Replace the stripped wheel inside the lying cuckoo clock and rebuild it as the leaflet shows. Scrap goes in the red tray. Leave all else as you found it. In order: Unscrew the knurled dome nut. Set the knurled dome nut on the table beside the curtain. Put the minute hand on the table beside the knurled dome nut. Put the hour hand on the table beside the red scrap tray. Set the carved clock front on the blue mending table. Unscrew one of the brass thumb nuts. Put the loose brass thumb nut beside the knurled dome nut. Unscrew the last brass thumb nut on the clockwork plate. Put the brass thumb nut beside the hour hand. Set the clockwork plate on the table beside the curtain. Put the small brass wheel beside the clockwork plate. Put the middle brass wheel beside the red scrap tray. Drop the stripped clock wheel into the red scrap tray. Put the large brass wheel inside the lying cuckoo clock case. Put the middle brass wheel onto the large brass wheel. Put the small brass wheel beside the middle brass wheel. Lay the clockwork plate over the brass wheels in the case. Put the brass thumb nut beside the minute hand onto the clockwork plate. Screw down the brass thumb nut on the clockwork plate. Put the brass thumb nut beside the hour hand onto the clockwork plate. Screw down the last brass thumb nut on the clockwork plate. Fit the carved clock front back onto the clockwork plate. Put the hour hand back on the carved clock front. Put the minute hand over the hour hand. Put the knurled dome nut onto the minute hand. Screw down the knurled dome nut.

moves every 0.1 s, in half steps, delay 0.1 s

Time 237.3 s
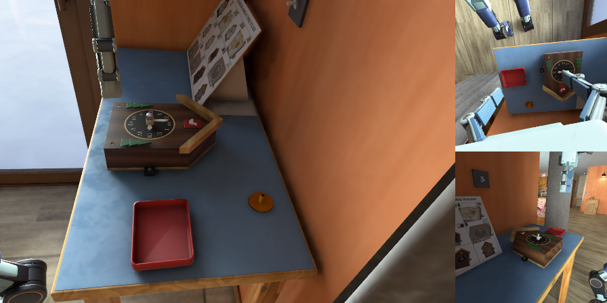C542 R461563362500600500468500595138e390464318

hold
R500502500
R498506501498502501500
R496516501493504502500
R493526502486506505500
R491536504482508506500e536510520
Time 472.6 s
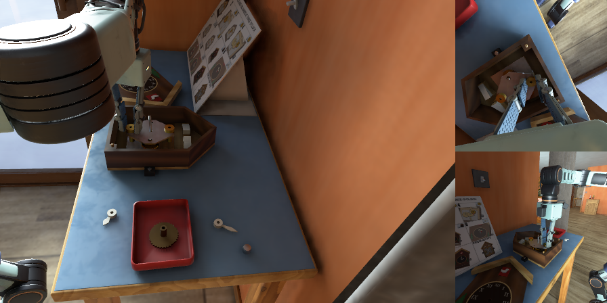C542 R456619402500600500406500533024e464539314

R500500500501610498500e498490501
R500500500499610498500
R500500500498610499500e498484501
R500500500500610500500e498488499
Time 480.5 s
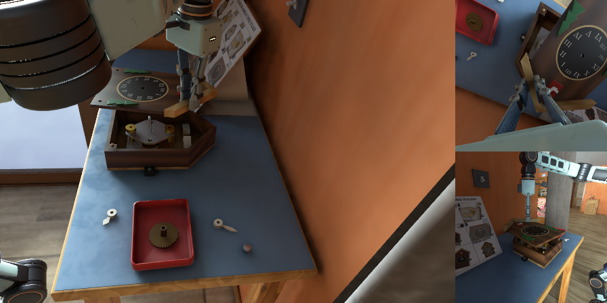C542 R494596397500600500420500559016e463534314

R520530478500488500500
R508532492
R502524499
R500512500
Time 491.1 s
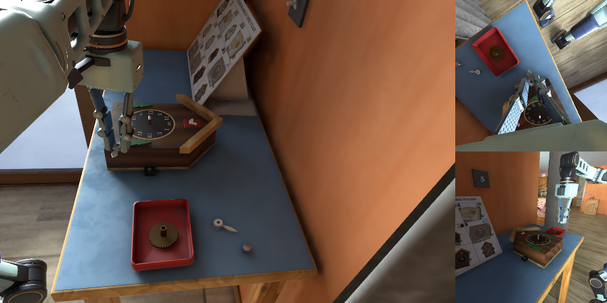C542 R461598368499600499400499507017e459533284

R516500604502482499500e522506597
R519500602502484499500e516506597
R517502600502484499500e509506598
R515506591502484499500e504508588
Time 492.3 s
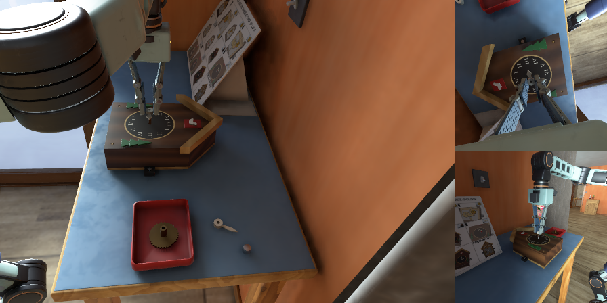C542 R467605404500600500401500486017e464538315

hold
R501508498
R501516498
R501518498
R500512500
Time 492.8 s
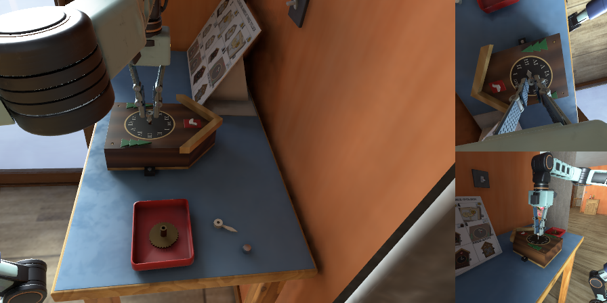C542 R467608403500600500401500486017e464539315

R500506500
hold
hold
R496504499501498498500
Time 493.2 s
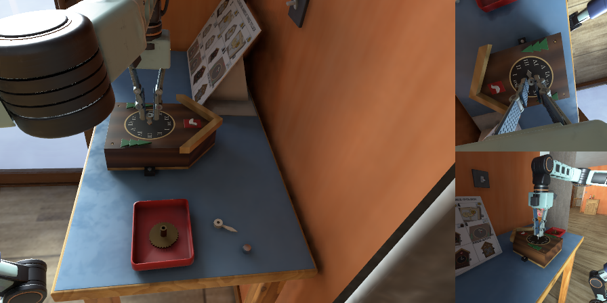C542 R467609403500600500401500486017e464539315

R494506498502498494500
R494508498500500492500
R494506498500500494500
R496506499500500494500e500502500
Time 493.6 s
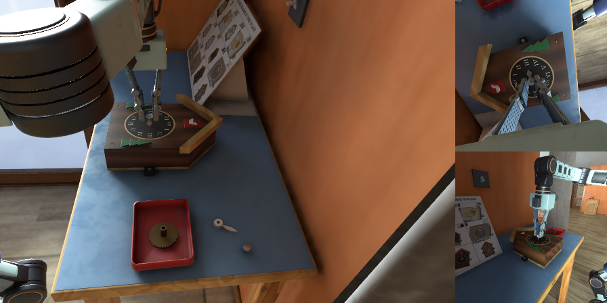C542 R467610403506600501401506486017e464538314

R496504499501500496500e501504498
R500504500498500506500e501510502
R502506499497500518500
R502506501498500514500
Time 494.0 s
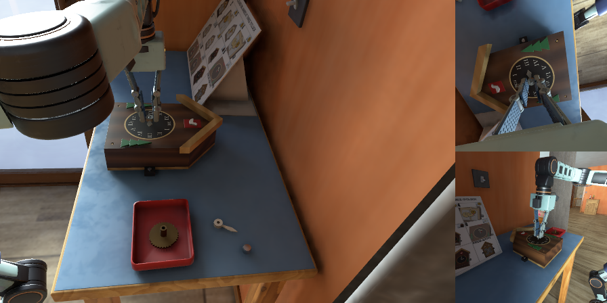C542 R467611403502600500401502486017e464540315

hold
hold
hold
R500508500499500502500
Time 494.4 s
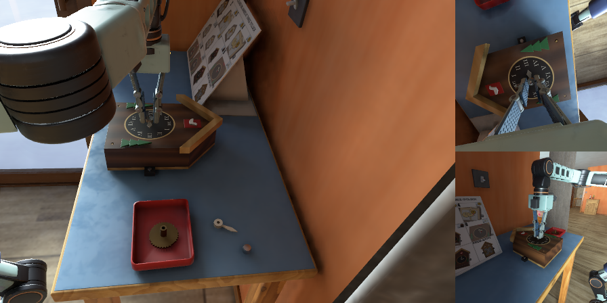C542 R467611403500600500401500486017e464541315

R500516500
R500514500
hold
hold
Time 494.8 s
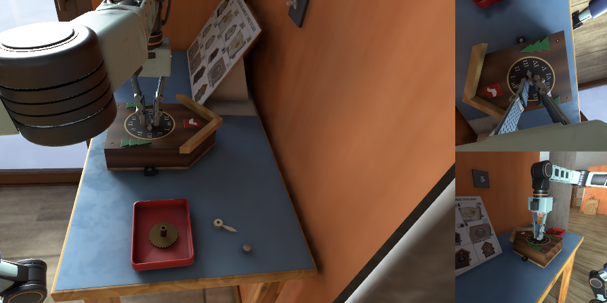C542 R467613403500600500401500486017e464542315

R500502500500500500515
R500502500500500500513
hold
hold
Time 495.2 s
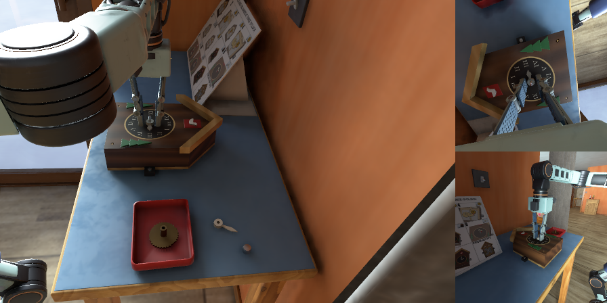C542 R467614403500600500401500486030e464542315

R502492501
R502478501
R500462500e498482501
R500450500e497480503
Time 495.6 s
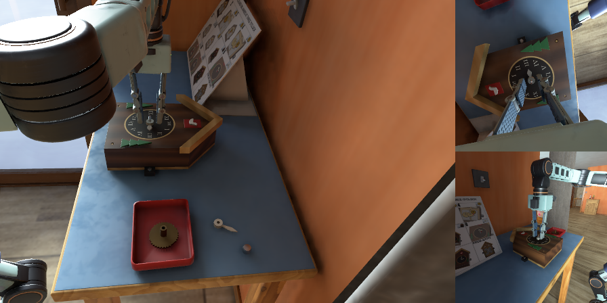C542 R467609404500600500401500486030e464539315

R507446489500494500500e497478495
R519452476500482500500e497480479
R535468453500474500500e500490461
R553484433500470500500e501500442
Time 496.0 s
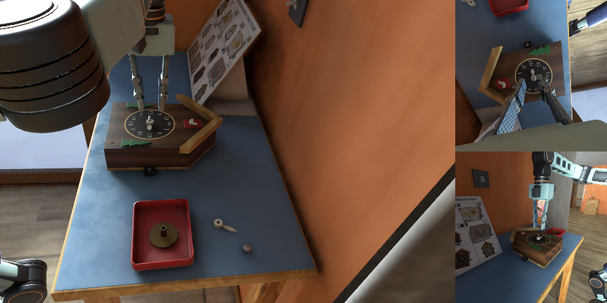C542 R471599398500600500403500474030e463535310

R563494419500466500500e499506432
R566500416500466500500e497508433
R566502416498466499500e493508432
R566500414498466499500e492508438
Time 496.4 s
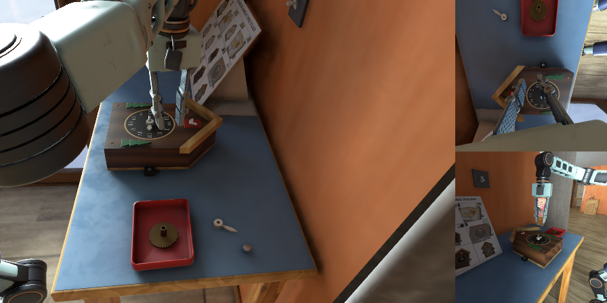C542 R485598380500600501413500450030e463537295

R566500416498468499500e490508444
R566500416500466500500e489508447
R566500416500466500500e489508454
R566500416498466499500e488508458
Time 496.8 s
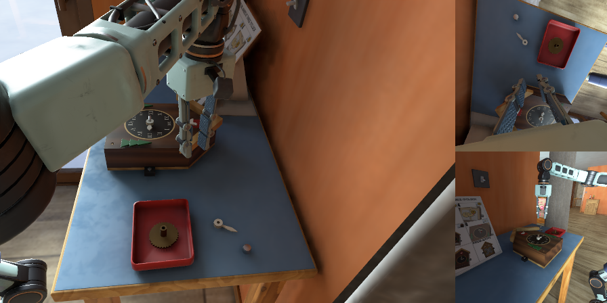C542 R500598361500600501428500430030e460539283

R560514423498466499500e490510466
R550534435500464500500e493522471
R537556454500464500500e495532478
R521576477499466498500e499538487
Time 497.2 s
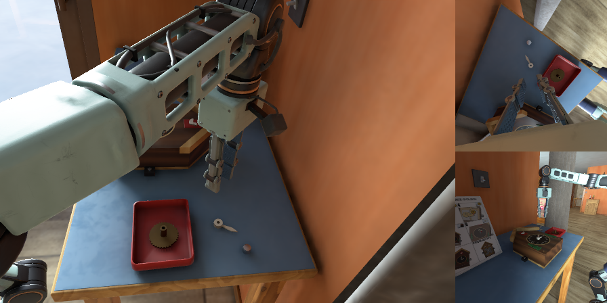C542 R511605347499600501450500414030e458544276

R506578493499474498500e502538494
R500562500501484498500e499530496
R498546499501492498500e499522496
R500534500e501522498
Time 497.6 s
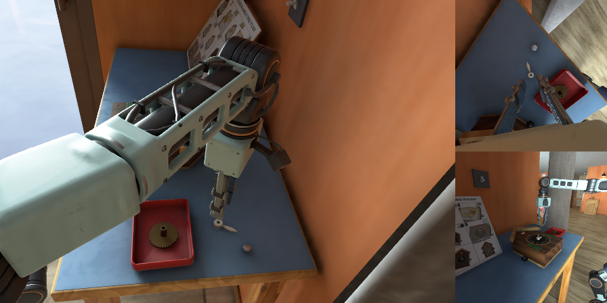C542 R511620346500600500462500407030e458551275

R500522500
R500514500500500500500
hold
hold
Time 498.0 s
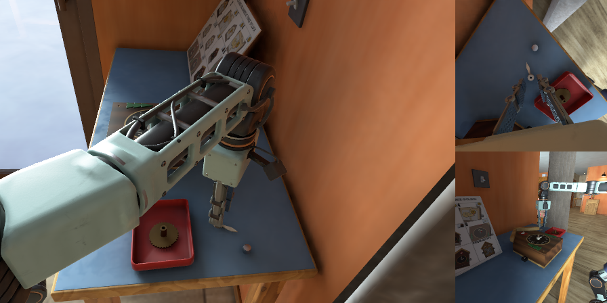C542 R512623346500600500463500407030e458553275

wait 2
R499518502500498500500
R501536502500496500500
R502538501
R500528500
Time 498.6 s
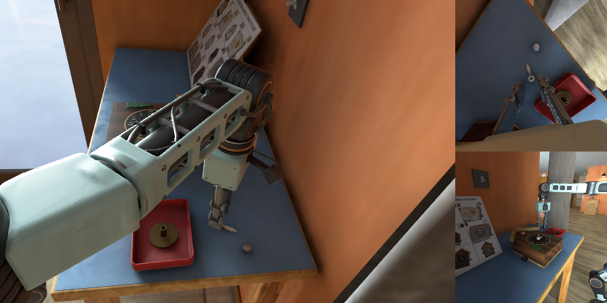C542 R512628346500600500464500407030e459555276

R499516502
hold
hold
R499498498500500500470
